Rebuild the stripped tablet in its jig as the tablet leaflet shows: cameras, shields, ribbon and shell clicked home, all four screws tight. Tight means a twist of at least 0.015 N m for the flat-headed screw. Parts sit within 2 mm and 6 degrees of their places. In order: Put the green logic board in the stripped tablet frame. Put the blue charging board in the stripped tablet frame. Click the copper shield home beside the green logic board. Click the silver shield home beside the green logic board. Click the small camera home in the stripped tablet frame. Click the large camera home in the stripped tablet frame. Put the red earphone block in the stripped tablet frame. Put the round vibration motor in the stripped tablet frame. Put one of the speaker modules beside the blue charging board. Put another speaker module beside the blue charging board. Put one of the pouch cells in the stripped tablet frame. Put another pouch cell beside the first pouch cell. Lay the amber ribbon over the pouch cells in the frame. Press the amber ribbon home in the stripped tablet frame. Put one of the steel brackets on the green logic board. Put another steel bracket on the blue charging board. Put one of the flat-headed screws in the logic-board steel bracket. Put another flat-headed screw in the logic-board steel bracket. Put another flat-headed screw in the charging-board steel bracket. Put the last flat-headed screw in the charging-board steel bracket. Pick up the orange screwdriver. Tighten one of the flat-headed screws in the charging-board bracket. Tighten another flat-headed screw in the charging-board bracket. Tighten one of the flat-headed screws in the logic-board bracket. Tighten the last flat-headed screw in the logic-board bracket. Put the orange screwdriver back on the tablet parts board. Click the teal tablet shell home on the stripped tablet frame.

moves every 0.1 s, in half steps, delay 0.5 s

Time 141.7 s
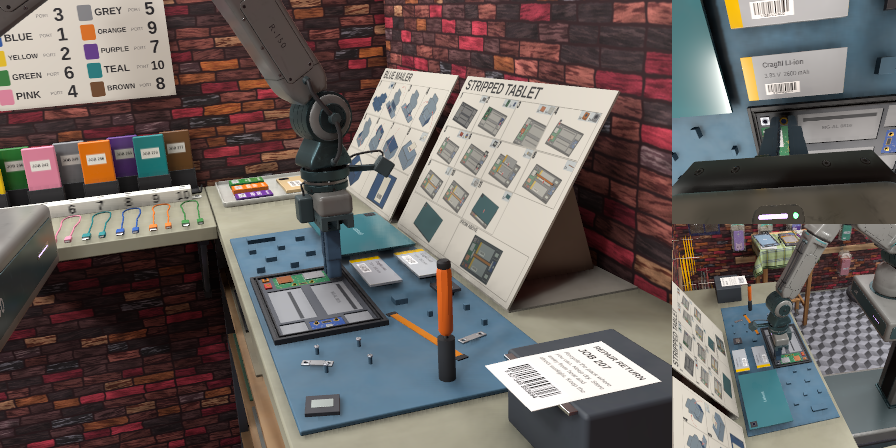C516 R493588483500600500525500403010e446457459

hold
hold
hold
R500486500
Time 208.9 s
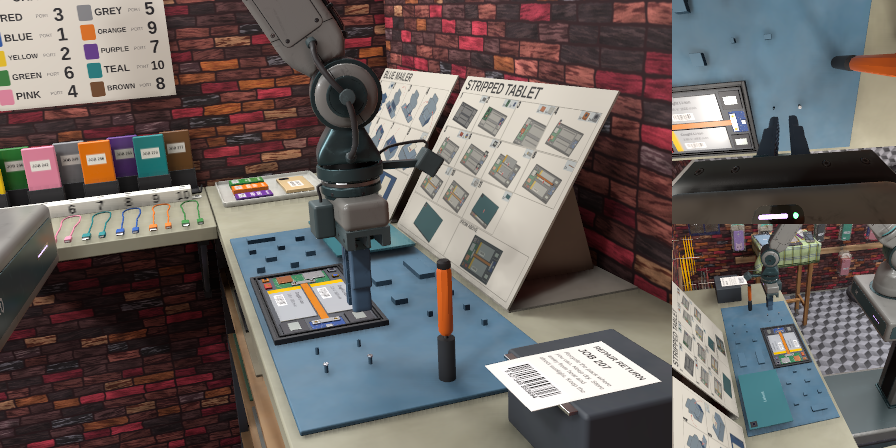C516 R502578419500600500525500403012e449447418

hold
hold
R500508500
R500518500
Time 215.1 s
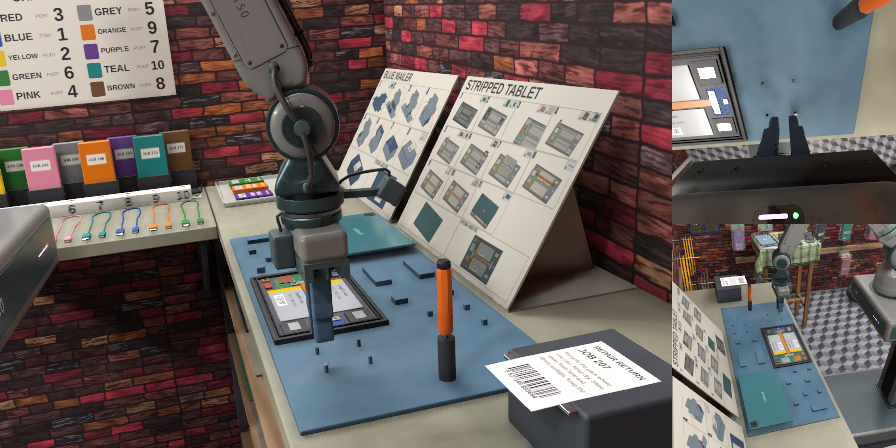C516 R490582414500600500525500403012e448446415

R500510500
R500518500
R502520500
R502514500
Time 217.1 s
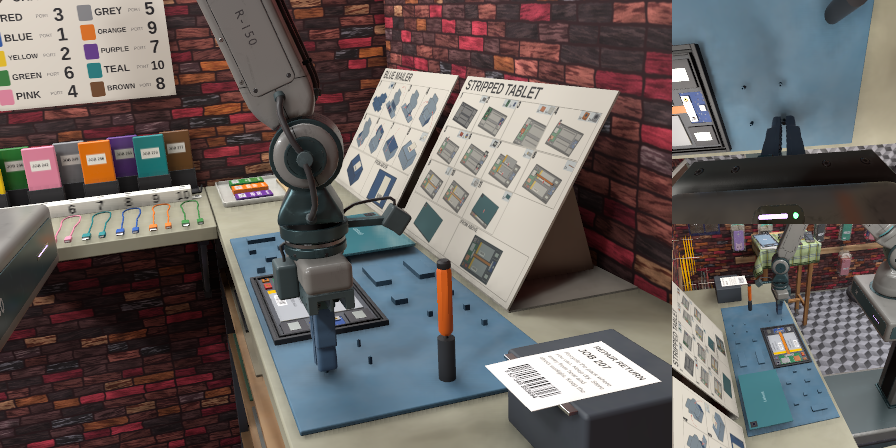C516 R490588413500600500525500403005e451449414

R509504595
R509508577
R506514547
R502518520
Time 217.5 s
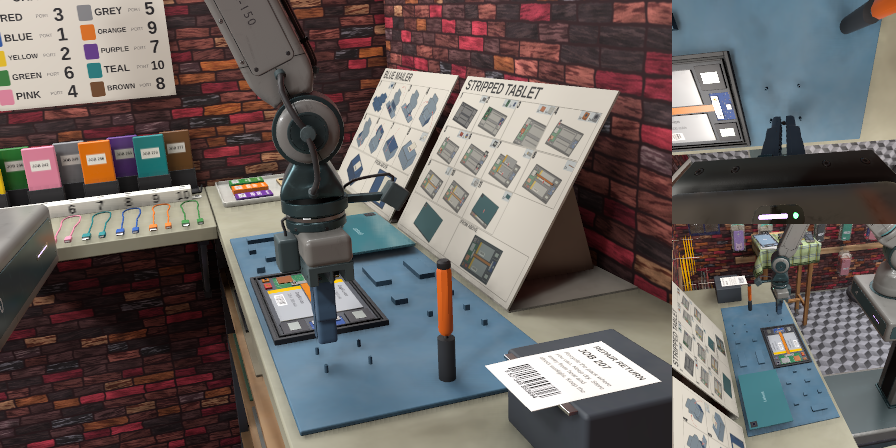C516 R491583422500600500525500403005e448446420

hold
R500504500
hold
hold
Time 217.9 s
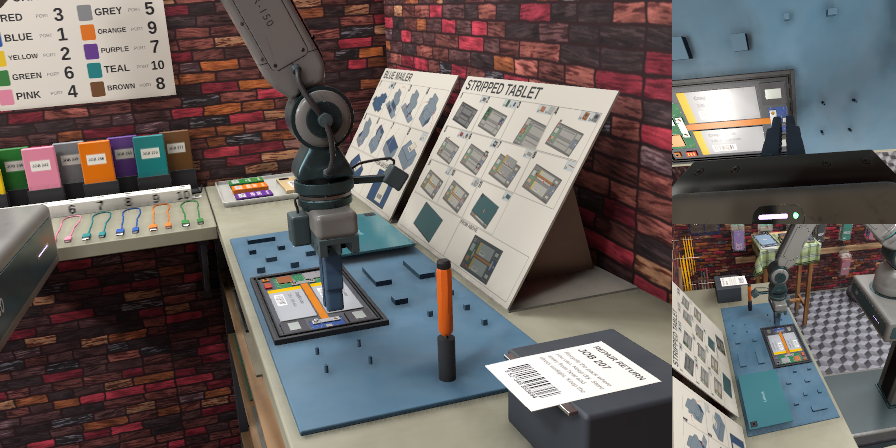C516 R494584443500600500525500403005e449449435

R500508500
R500512500
R500510500
hold
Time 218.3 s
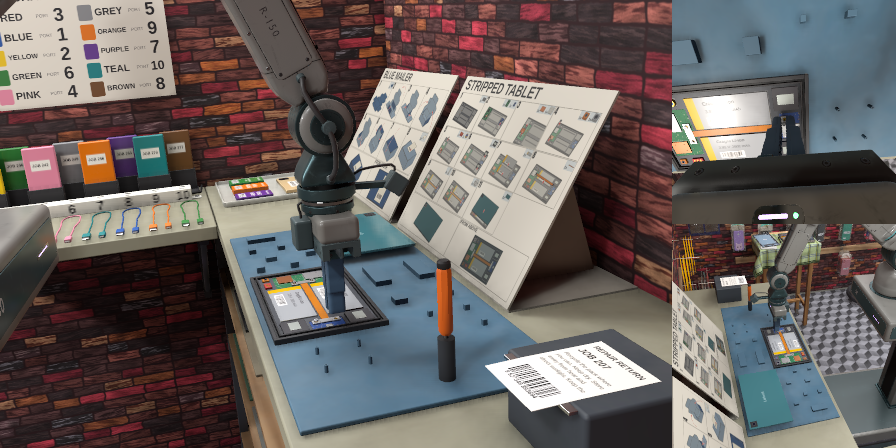C516 R494586445500600500525500403005e450450435

hold
hold
R500502500
hold
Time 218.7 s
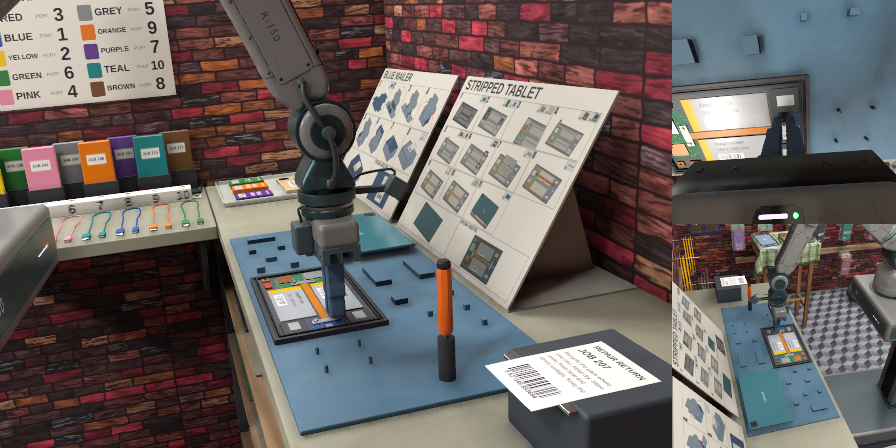C516 R494588445500600500525500403005e451451436

R500504500
hold
R500502500
R500500500500498500507
hold
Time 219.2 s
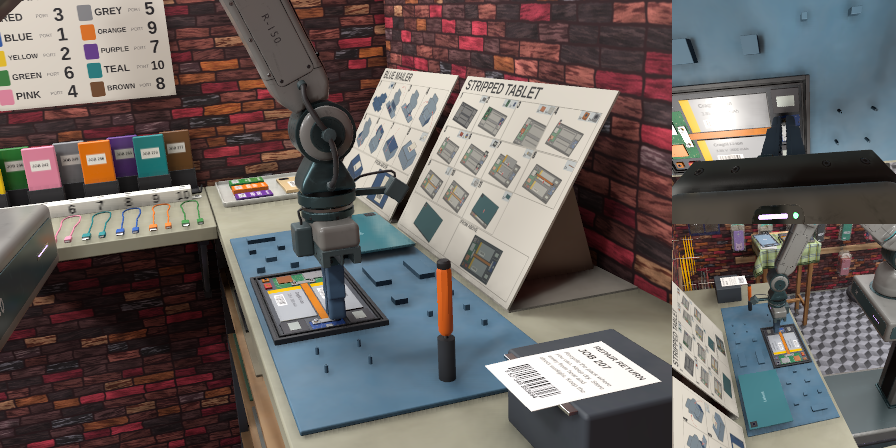C516 R494588444500600500525500403005e451452436

hold
hold
hold
hold
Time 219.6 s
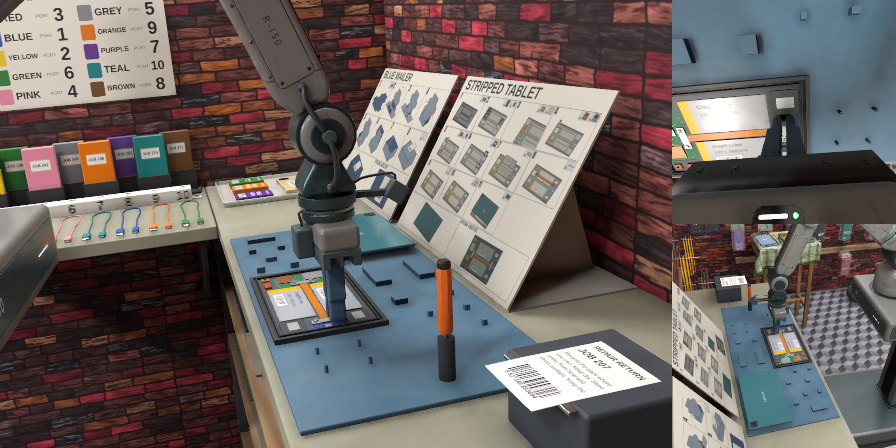C516 R494588444500600500526500403013e451452436

R500486500
R500466500
R500438500
R500416500500500500523
R498400500
R500398496
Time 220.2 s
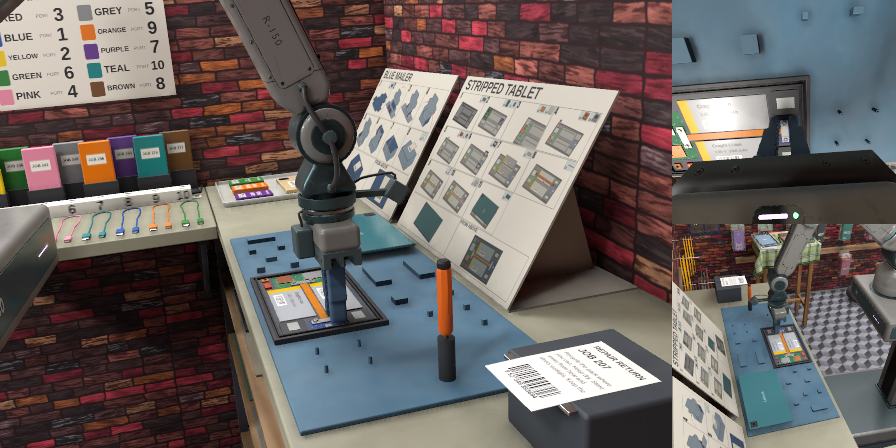C516 R494588444500600500526500403012e451451435

R514404481
R528416462
R543444442
R555472425
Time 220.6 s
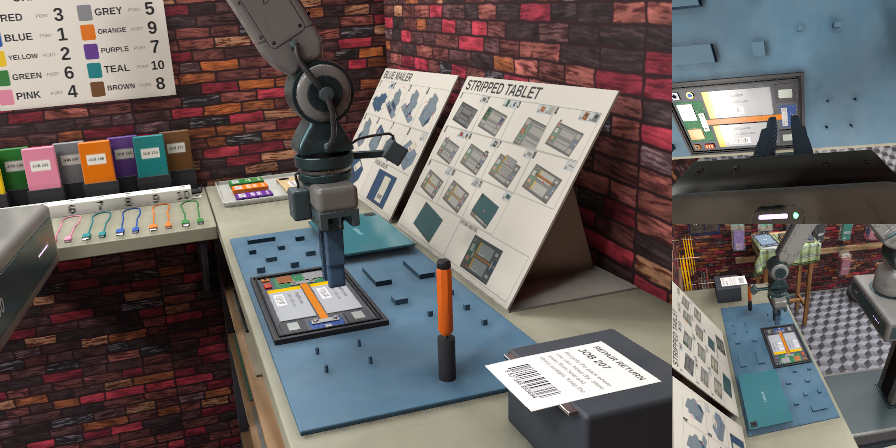C516 R494571445500600500526500403035e441441433

R562492415
R562500413
R562500415
R560500417
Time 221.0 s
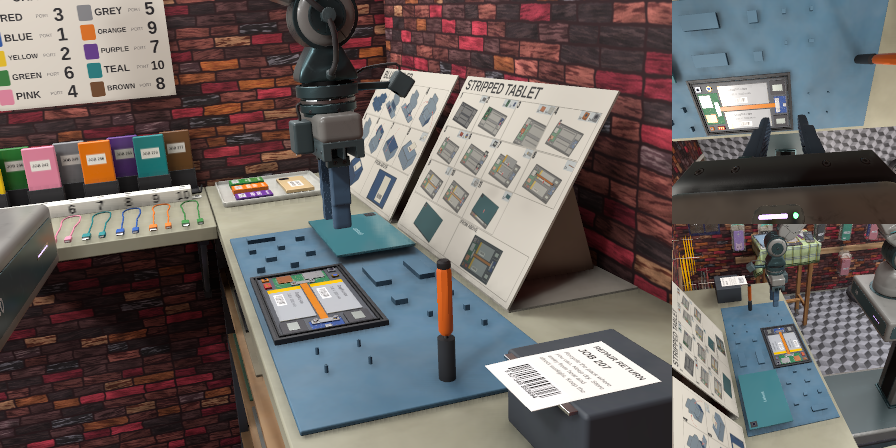C516 R499553437500600500526500403035e434434428

R553502426
R544504440
R530504461500500498500
R516506477
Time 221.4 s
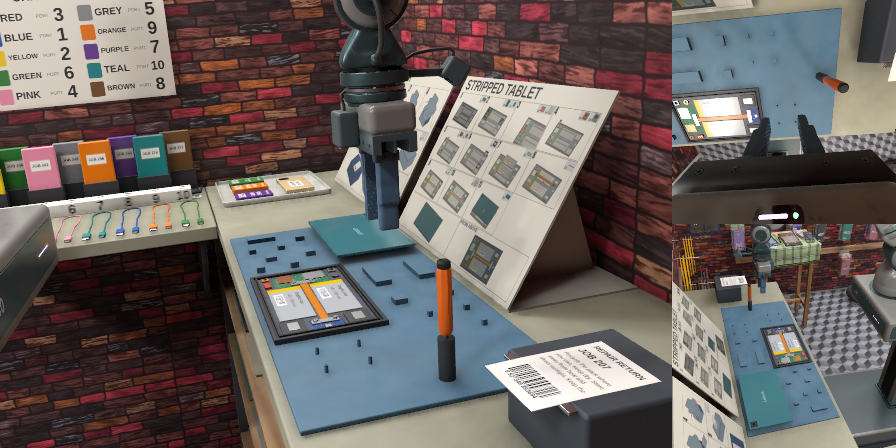C516 R510552421499600500526500404035e440438422

R507504491
hold
hold
hold
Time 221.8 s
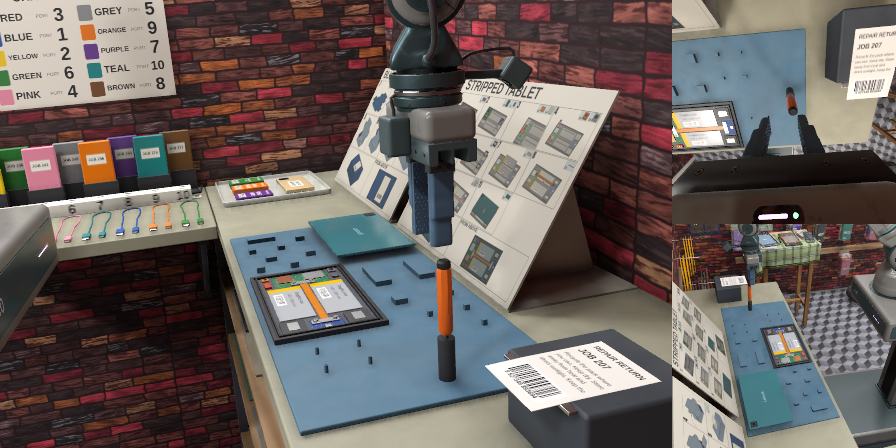C516 R521553406500600500526500403035e447445413

R500518500
R500538500
R500556500
R500562500
R500564500
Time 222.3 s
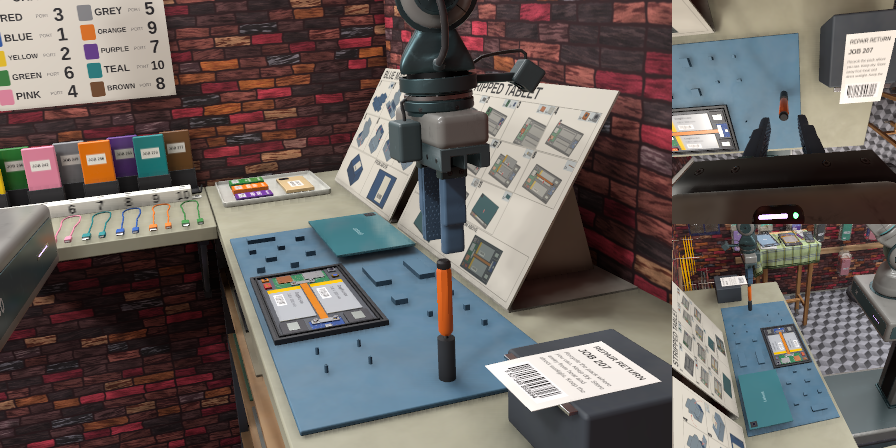C516 R522554405500600500526500404035e448446413

R500558500
R500540500
R500524500
R500510500
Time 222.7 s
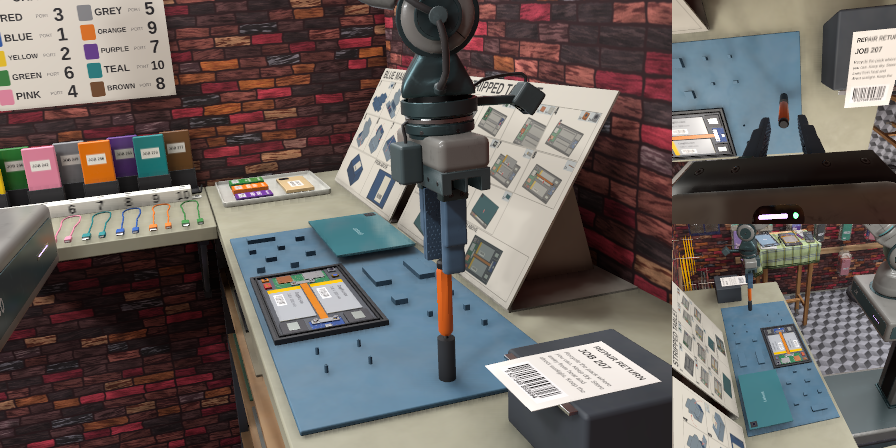C516 R522562405500600500526500404035e452451412

R500506500
hold
hold
R500498500500502500464
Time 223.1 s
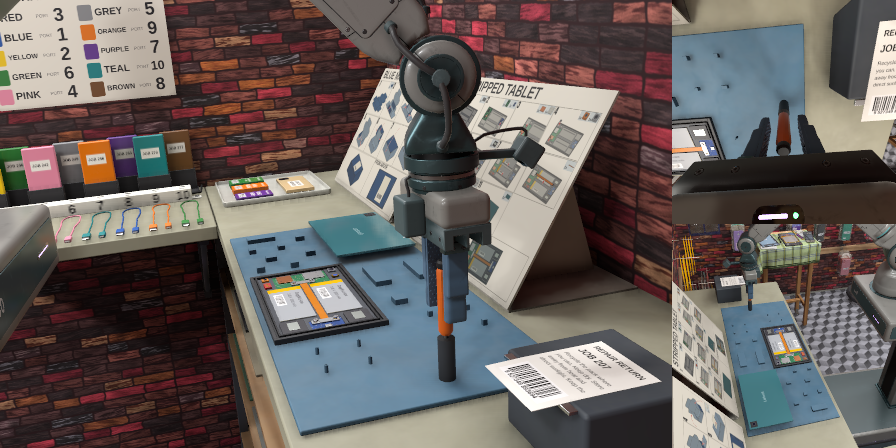C516 R522572405500600500526500404035e455455412

hold
R500500500500500500500
hold
hold
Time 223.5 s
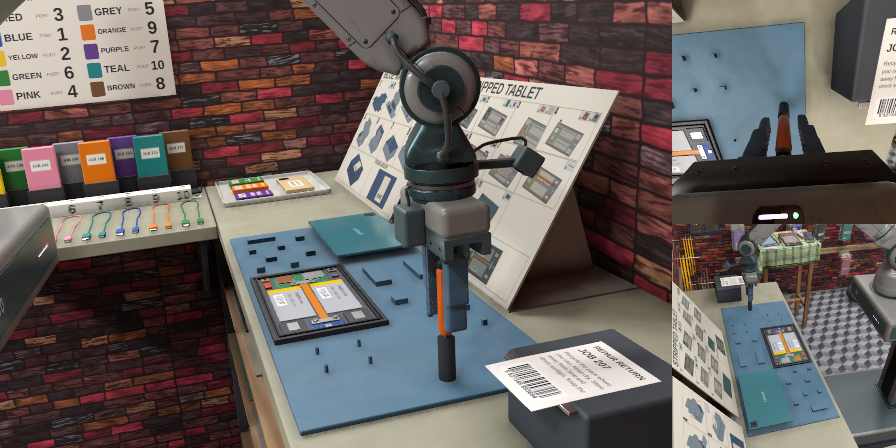C516 R522574405500600500526500404035e456456412

hold
R500490500
R500478500
R498462500
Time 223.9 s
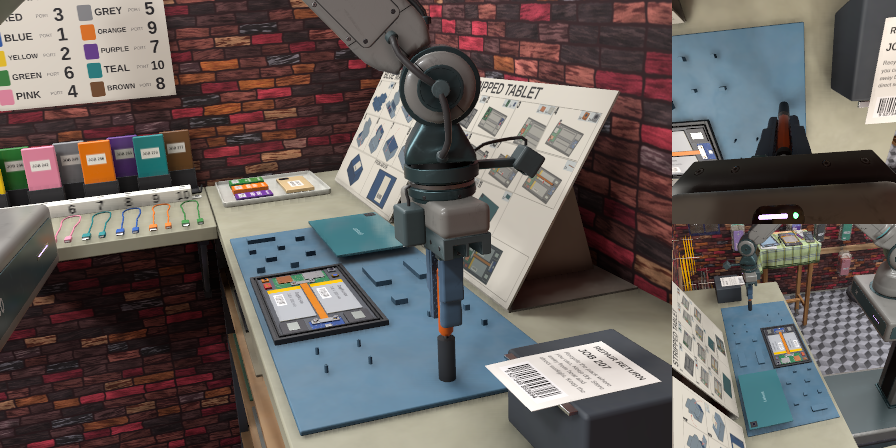C516 R522574405500600500526500403015e456456412

R498450500
R500452500
R500460500
R500476500
R500488500
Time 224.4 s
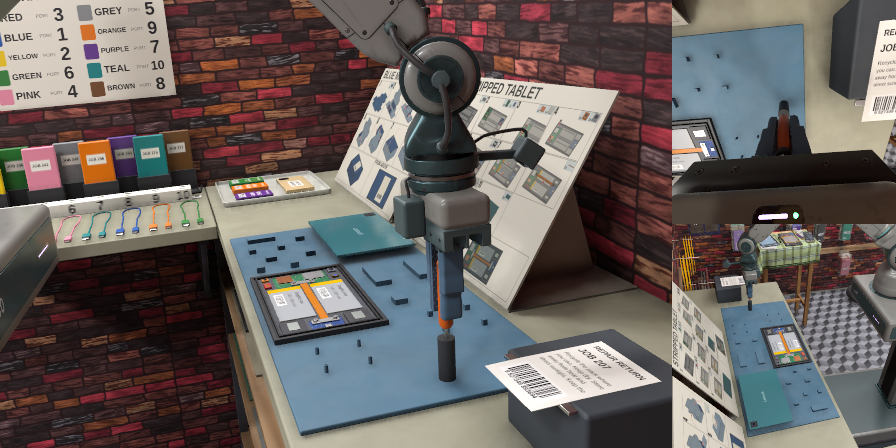C516 R522571405500600500526500403015e455455412

hold
hold
hold
R493488509500478500500
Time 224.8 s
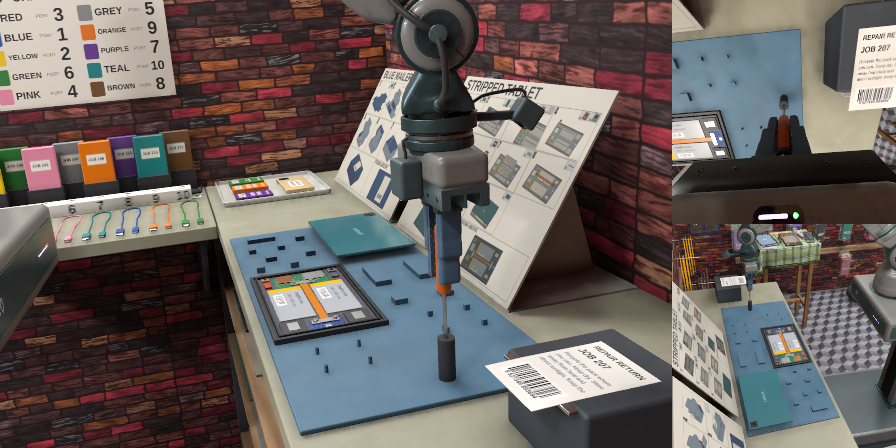C516 R522561405500600500526500403015e451449412

R484478521500450500500
R473482534500422500500
R466492547500404500500
R463502553500396500500
R461506553500392500500
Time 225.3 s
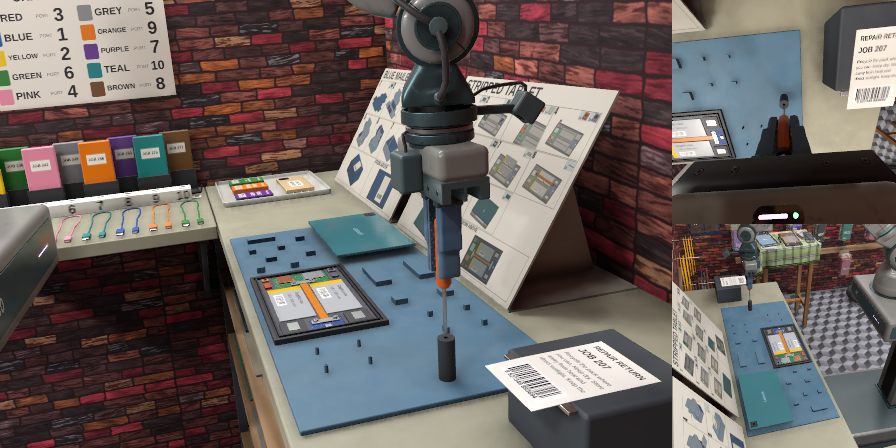C516 R522561405500600500526500403015e451449412

R461512551500392500500
R461514551500392500500
R461516553500392502500
R463516553500392502500
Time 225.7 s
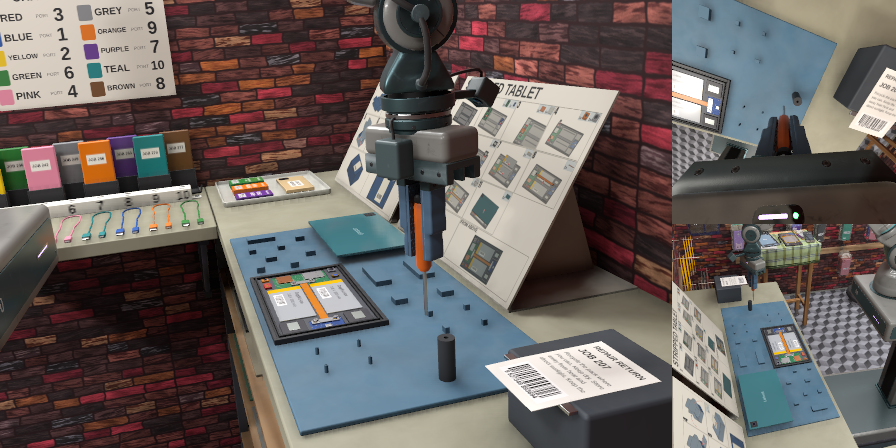C516 R517558412500600500570500429015e447445411

R463518551502394500500
R463518549502394500500
R463520549500392500500
R463520551500394500500
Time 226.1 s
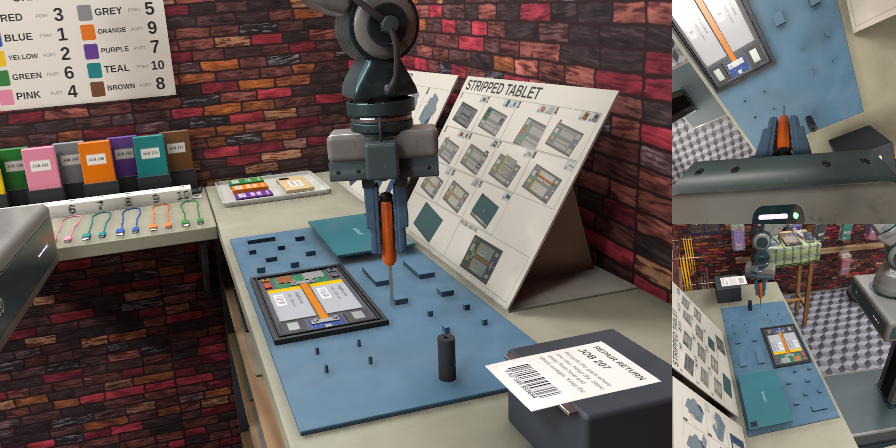C516 R508561424500600500600500510015e444442408

R468522545502404500500
R473520536502418500500
R484518521500442500500
R493516509500464500500
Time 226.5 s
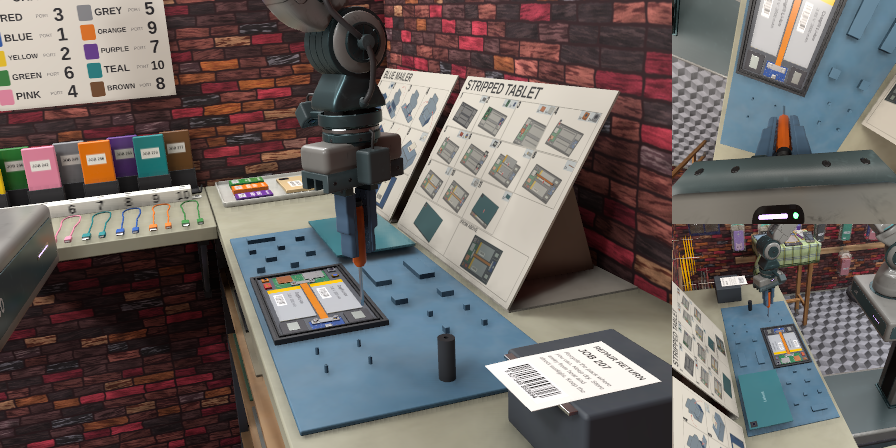C516 R500564435499600500563500578015e445443406

R498510502500482500500
hold
hold
hold
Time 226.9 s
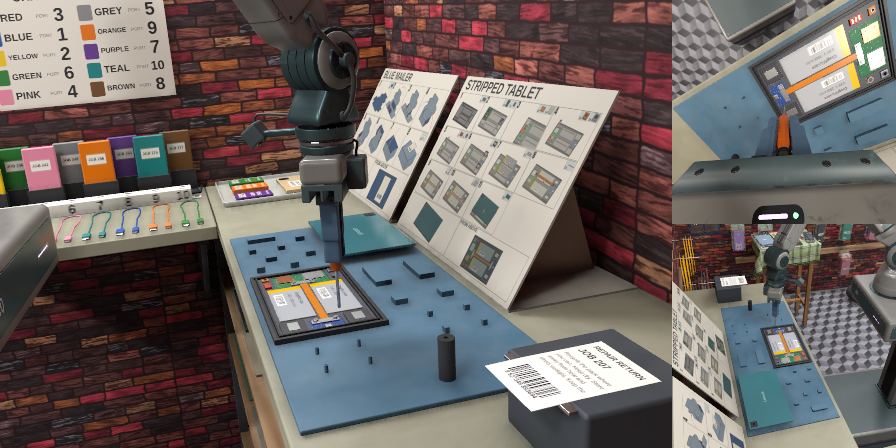C516 R494569444499600500502500600015e447446405

R500504500
R500508502
R500508502
hold
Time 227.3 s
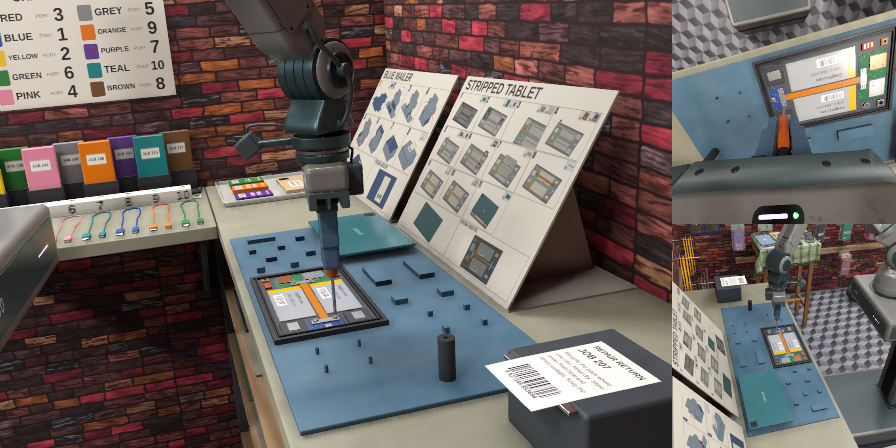C516 R493571444499600500490500600015e448447404

hold
R500504500500548500500
R500504500500598500500
R500504500500620500500
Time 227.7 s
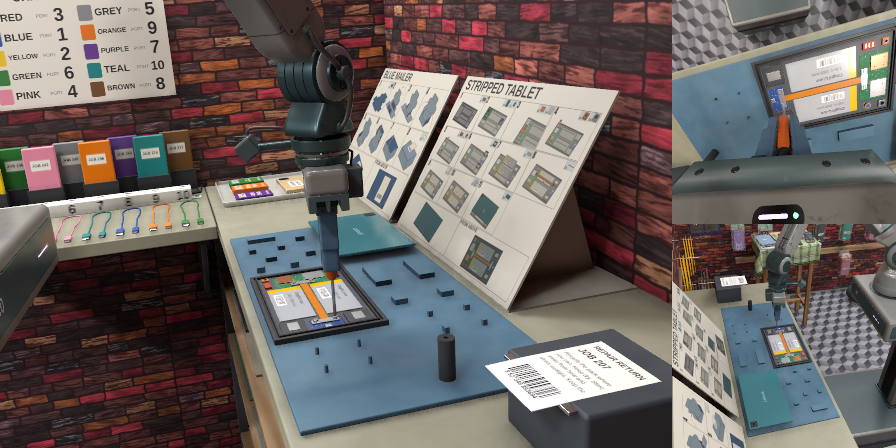C516 R493572444499600500491500600015e448447405

R500504500500622500500
R500504500500622500500
R500504500498622500500
R500504500498622500500
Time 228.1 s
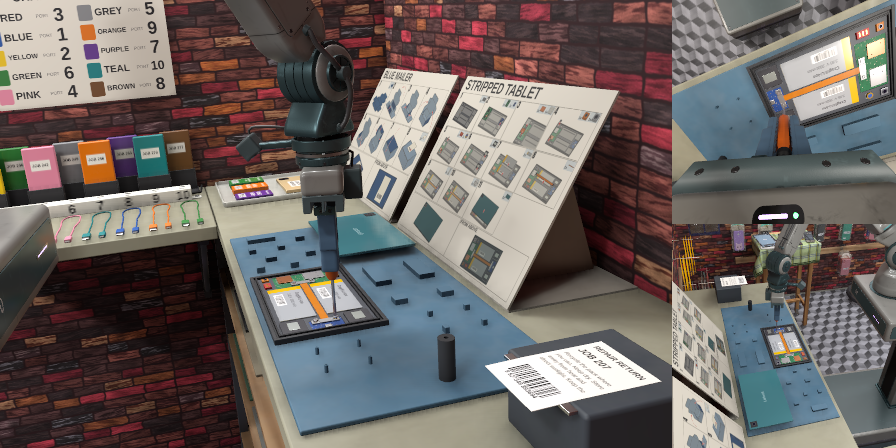C516 R493572444499600500524500597015e448446408

R500504500500624502500
R500504500500624502500
R500504500500622502500
R498504500498622500500
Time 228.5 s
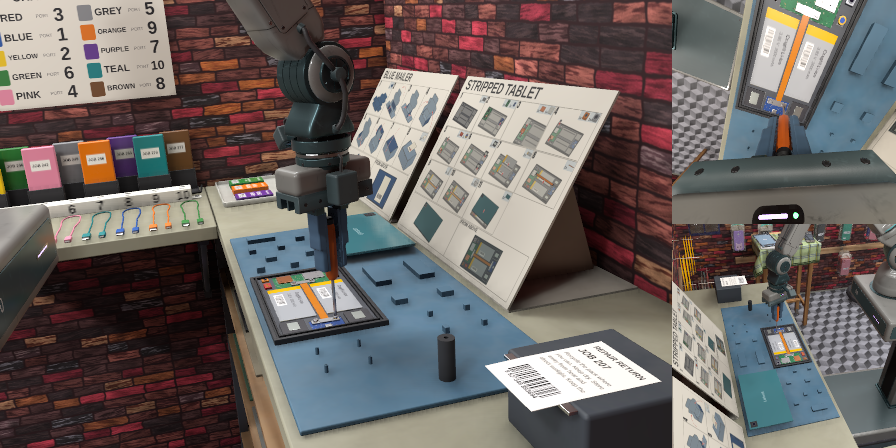C516 R493572444500600501590500544015e445443417

R498504500500622500500
R498504500500622502500
R500504500500624502500
R500504500500624502500
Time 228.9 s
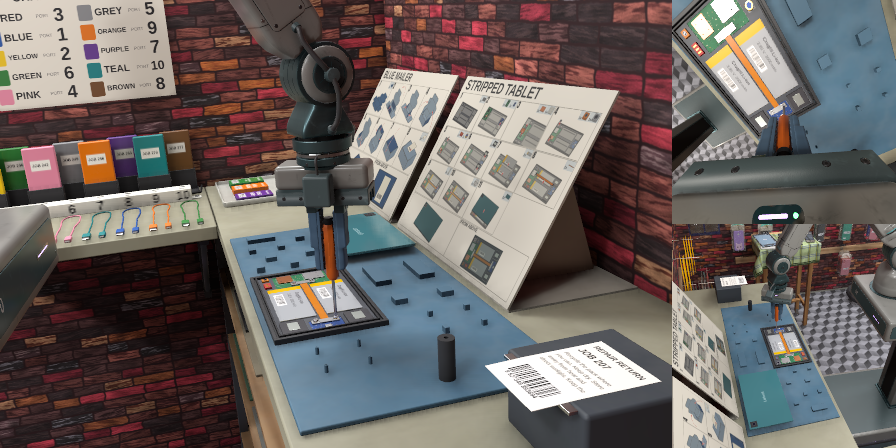C516 R494572444500600501591501458015e443442427

R498504500500622500500
R498504502500622500500e489508553
R498504502500622500500
R498504502500622502500
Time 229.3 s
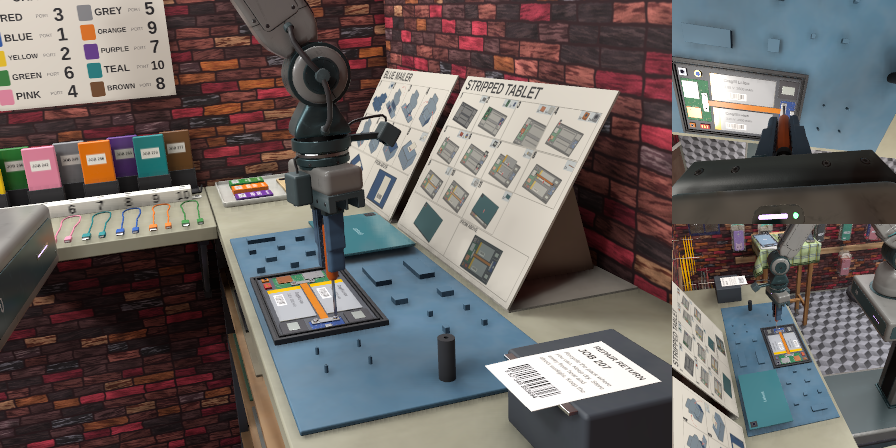C516 R494571444500600500535500407015e442441433

R498504500500622502500
R498504500500622500500
R498504500500622500500
R498504500500622500500
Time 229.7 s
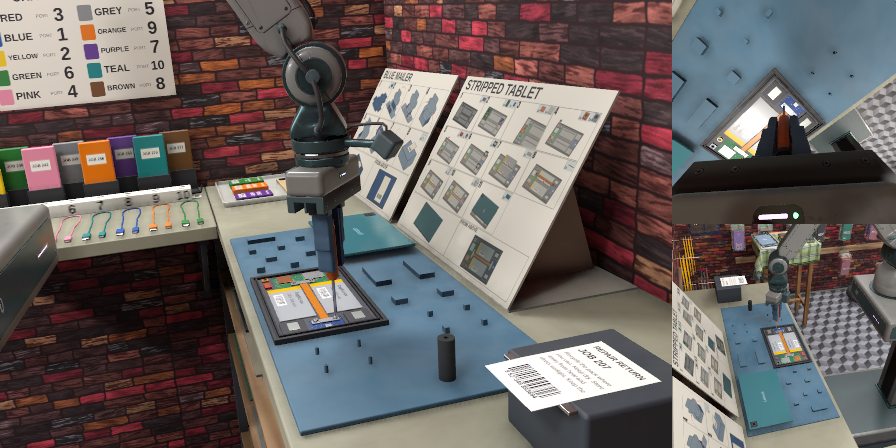C516 R494571444501600500450500413015e439442443

R498504500500624502500
R500504502500624502500
R500504502500622502500
R500504500498622500500
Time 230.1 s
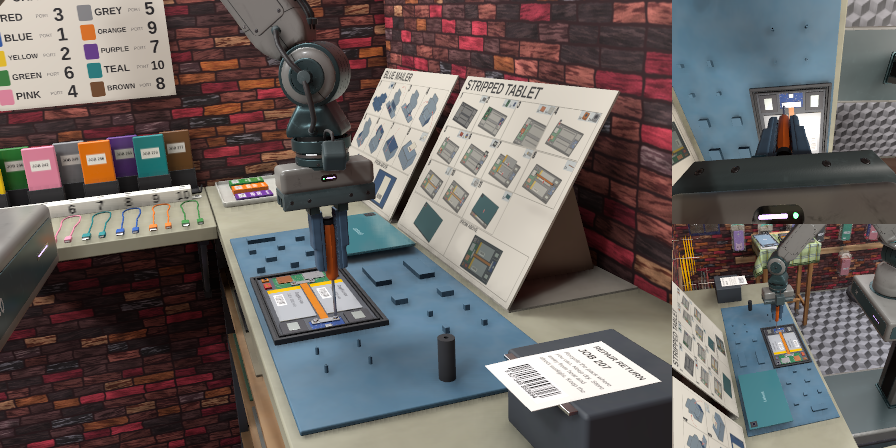C516 R494571444501600500400501494015e437445455

R498504500498614500500
R498500500500572500500
R500496500500520500500
R500494500500456500500
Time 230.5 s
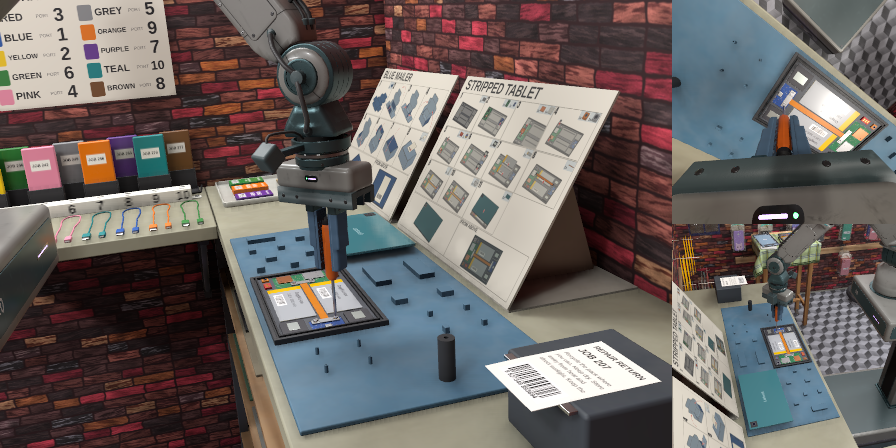C516 R494571445500600500433500574015e435449465

R500496500500408500500
R500498498500384500500
R502500498500380500500
R500500500500380500500
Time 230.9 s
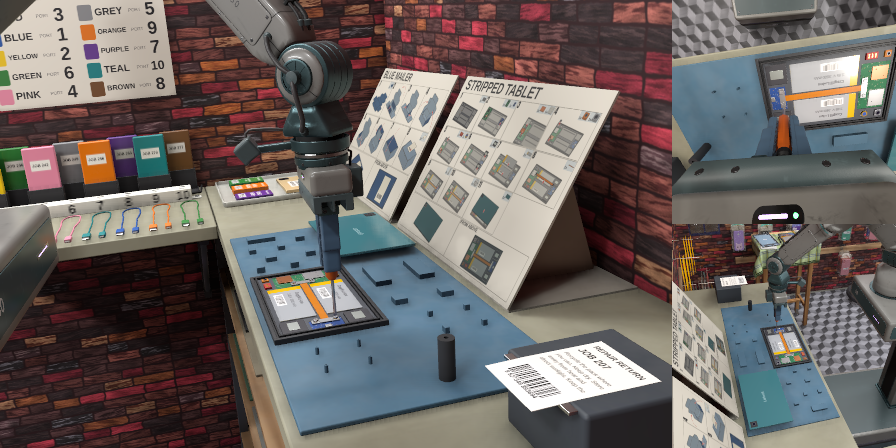C516 R494571445501600500479500598015e433452470

R500500500500380500500e510482461
R500498500500380500500
R500500500500380500500
R500500500502380500500
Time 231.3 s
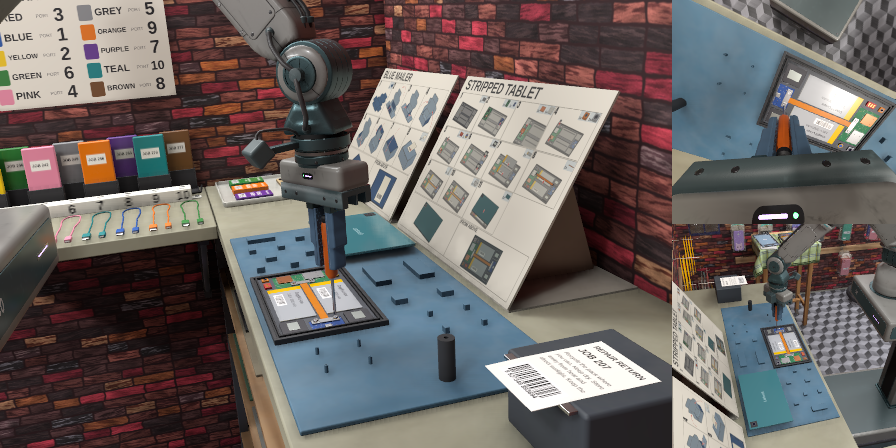C516 R494571444501600500417501556015e435447462

R500498500502380500500
R502498500500380500500
R500500500500380500500
R500500500500380500500
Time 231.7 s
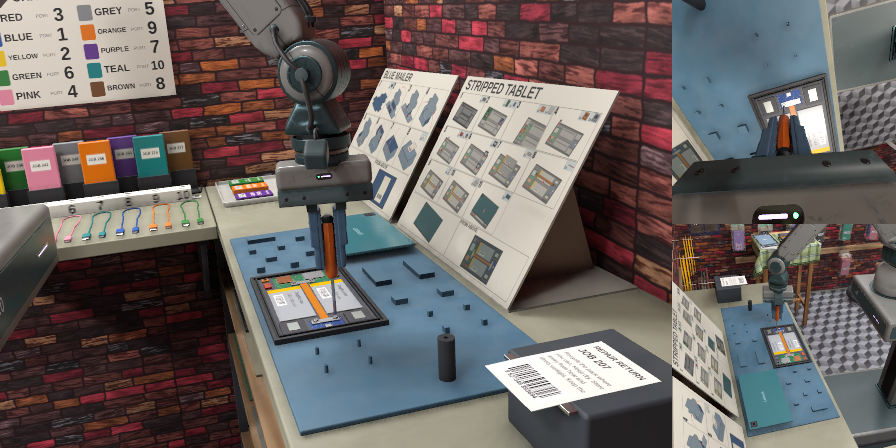C516 R494571445501600499404500472015e437444453

R500500500500380500500
R500498500500380500500
R500500500500380500500
R500500500500378500500
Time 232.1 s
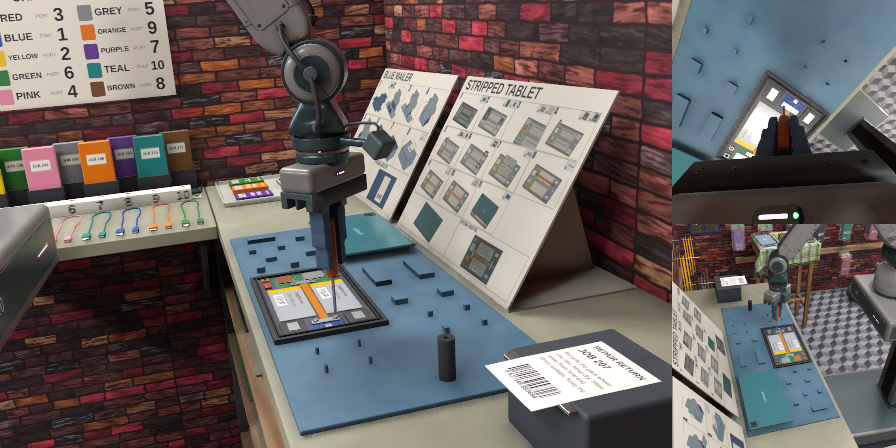C516 R494571445500600500461500408015e439442443

R498500500500378500500
R498500500500380500500
R498500500500380500500
R500500500500380500500
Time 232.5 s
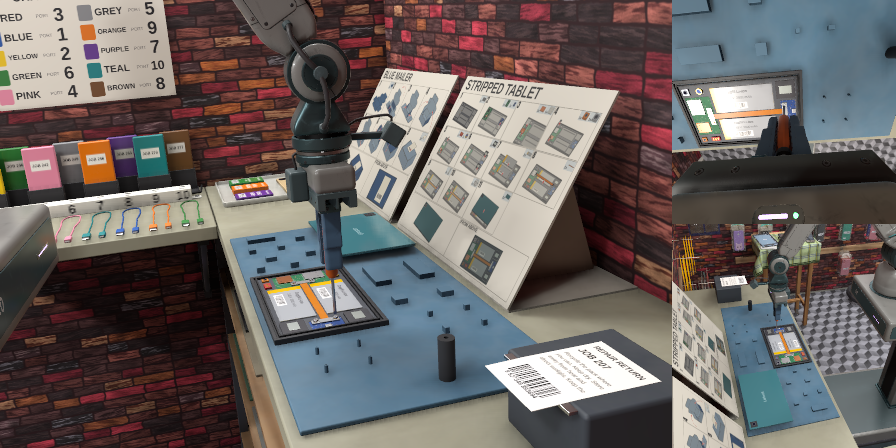C516 R494571445500600500546500411015e441441434

R500500500502380500500
R500500500502380500500
R500500500500380500500
R500500500500380498500
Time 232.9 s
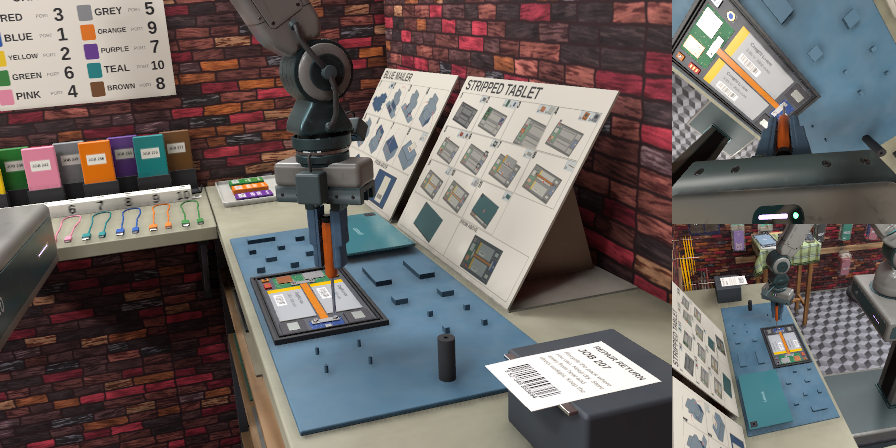C516 R493571444499600500595500470015e443441427

R500500500500380498500e508512461
R498500498502380500500
R500498500500388500500
R500498498500430500500
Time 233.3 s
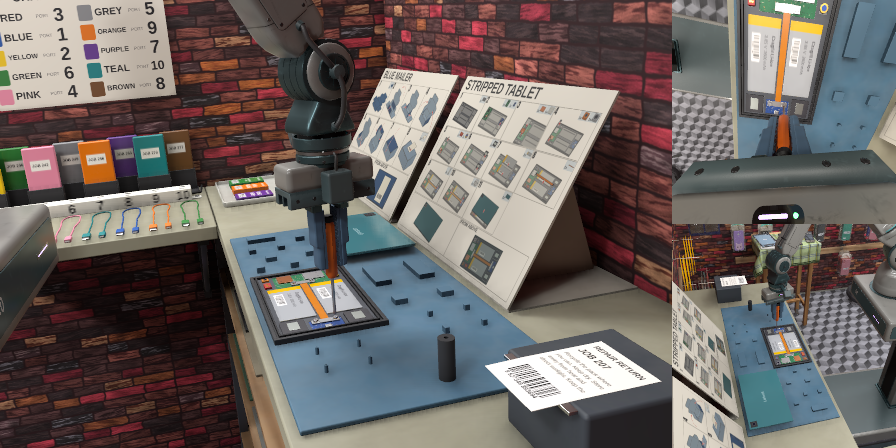C516 R493571445499600500577500563015e446443415

R500500500500474500500
hold
hold
R500504500500500500500
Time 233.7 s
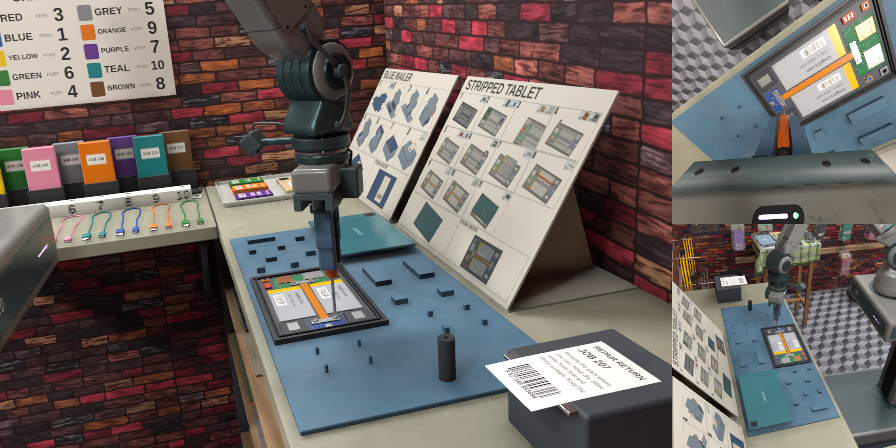C516 R493571444500600500502500600015e447446406

R500508500500508500500
R500508500500548500500
R500504500500594500500
R500504502500618500500
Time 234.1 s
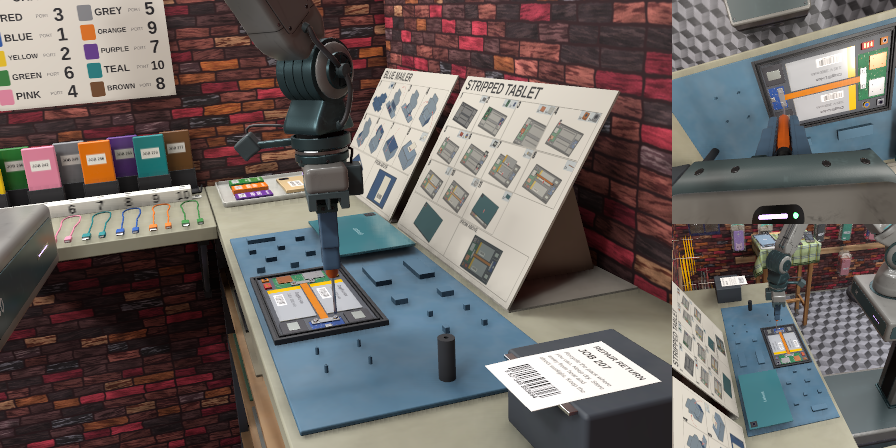C516 R493571444500600500491500600015e448447405

R500504502500622502500
R500504502500622502500
R498504500500622500500
R498504500498622500500
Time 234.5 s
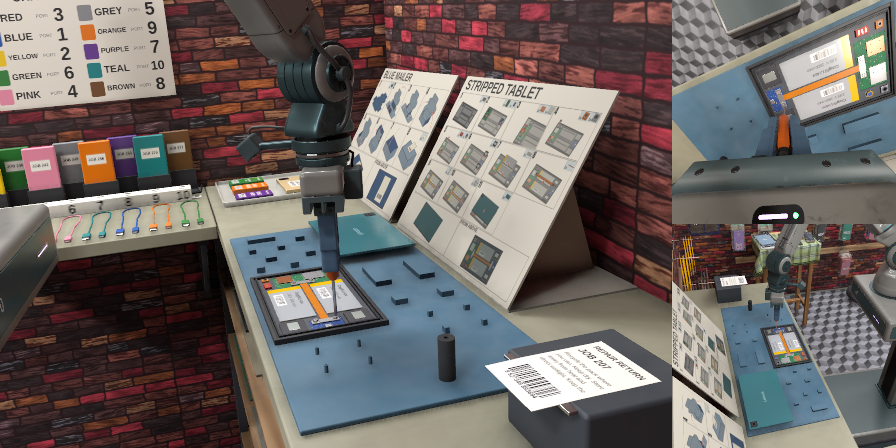C516 R493572444500600501524499597015e447446408

R498504500500622502500
R500504500500622502500
R500504500500622500500
R498504500500622500500
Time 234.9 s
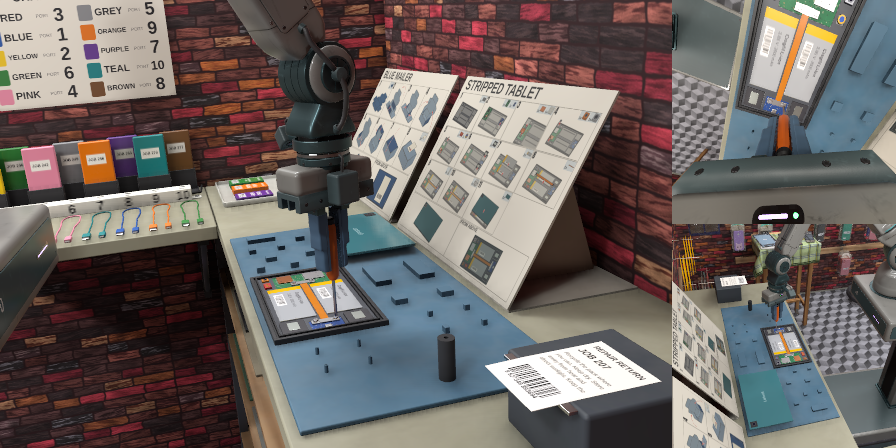C516 R494572444499600501585500553015e446444416

R498504500500622502500
R500504500500622502500
R500504502500622502500e491506553
R498504502500622500500
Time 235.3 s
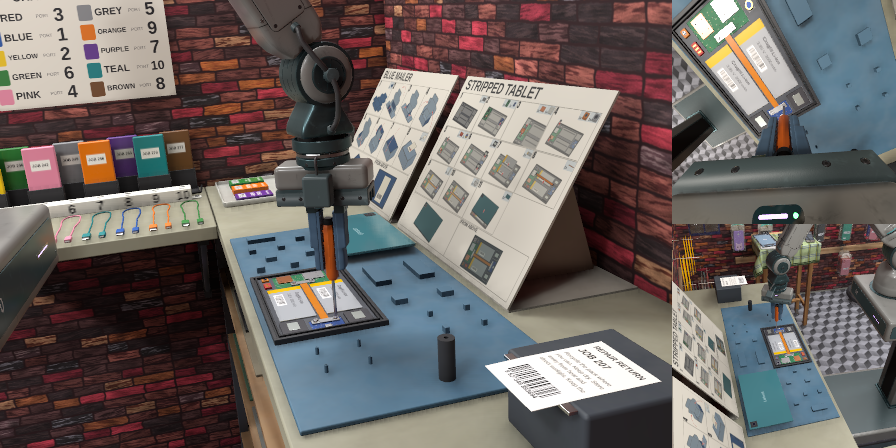C516 R494572444500600500595500468015e444442425

R498504502500622500500
R498504500500624500500
R498504500500624502500
R498504500500622502500
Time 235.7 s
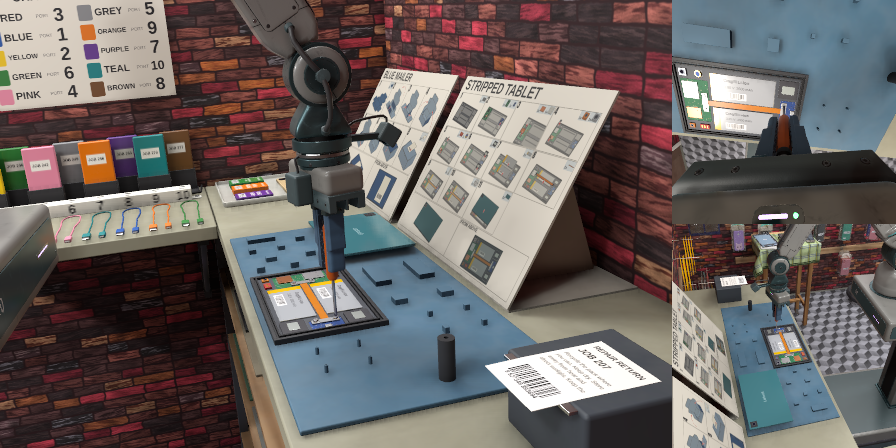C516 R494571444500600500525500403015e441441437

R498504500500622502500
R498504500500622500500
R498504500500622500500
R498504500500622500500
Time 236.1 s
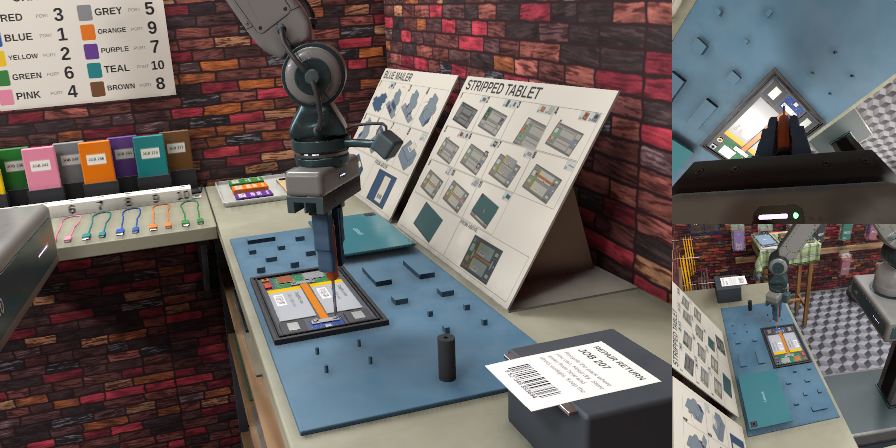C516 R494571444501600500440500420015e439443447

R498504502500622502500
R498504502500622502500
R500504502500622502500
R500504500500622500500
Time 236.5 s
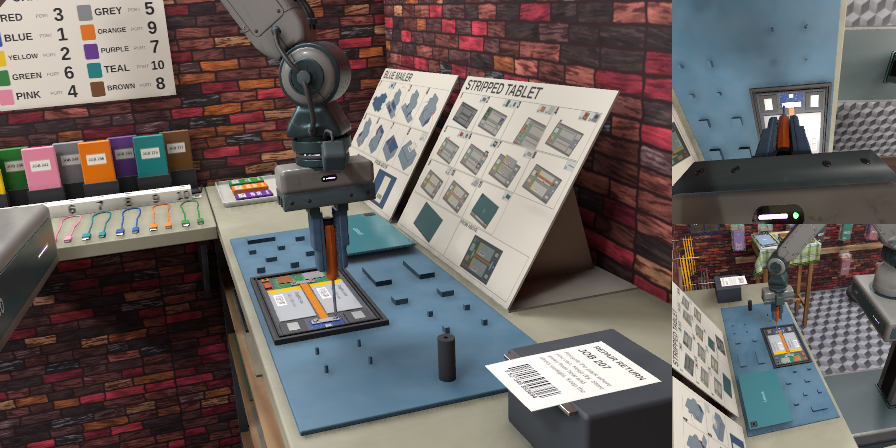C516 R494571444501600500401501484015e437444454

R500504500500614500500
R500500500498574500500
R500496500498520502500
R500494500500456500500
